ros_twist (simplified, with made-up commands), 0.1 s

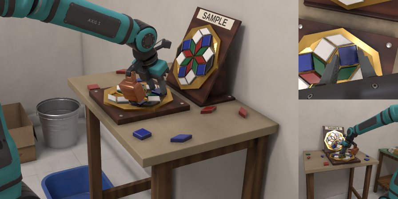R 587 137 53, 41 18 -89, 40 -92 0, 37. Camera -67 -995 579, 44 80 -40, 88 -48 1

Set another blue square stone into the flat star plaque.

twist: {linear: {x: 0.000, y: 0.000, z: 0.000}, angular: {x: 0.00, y: 0.00, z: 0.00}}
gripper: {position: 0.027}
